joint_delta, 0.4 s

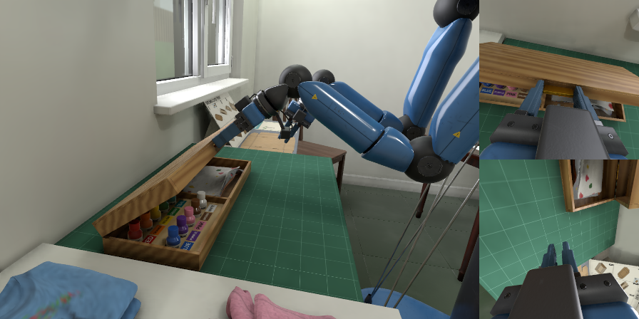R joints -4 3 119 -2 -94 -87, 529 -187 124, 47 1 -88, 88 1 47, 15. L joints -11 15 106 -9 -74 11, 660 136 190, 75 1 -66, 1 -100 0, 60. Torso joints 640. Base. Camera 458 857 391, 20 -92 -33, -97 -23 4

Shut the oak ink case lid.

R500499501500500500499 L502489506504510496497 B500500500
